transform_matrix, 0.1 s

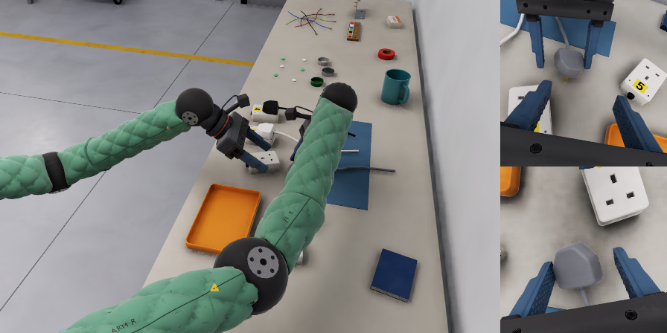R 956 131 886, -34 17 -93, 43 90 1, 68. L 866 157 940, 62 -48 -62, -62 -78 -2, 72. Camera 401 -530 1613, 40 65 -65, 85 -52 1
right matrix: -0.838 0.430 -0.336 0.956 0.397 0.903 0.165 0.131 0.374 0.005 -0.927 0.886; gripper: 0.068
left matrix: 0.478 -0.623 0.619 0.866 -0.401 -0.782 -0.477 0.157 0.782 -0.020 -0.623 0.940; gripper: 0.072

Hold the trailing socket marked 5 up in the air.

right matrix: -0.839 0.430 -0.332 0.958 0.395 0.903 0.171 0.130 0.374 0.012 -0.927 0.893
left matrix: 0.392 -0.783 0.482 0.863 -0.510 -0.622 -0.595 0.113 0.766 -0.012 -0.643 0.943
